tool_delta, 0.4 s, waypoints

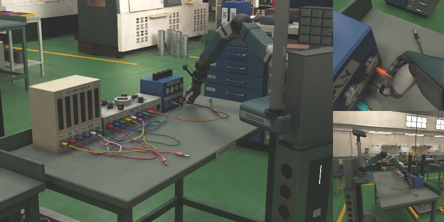R 97 737 2661, -62 77 -16, 46 53 71, 13, tips 17 27 107, 17 67 108, 6 43 73. Base. Camera 767, 0 28 96, 100 0 0

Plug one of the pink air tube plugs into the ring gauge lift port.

R495499475499500500501t500500500i500501500m500501501 B500500500
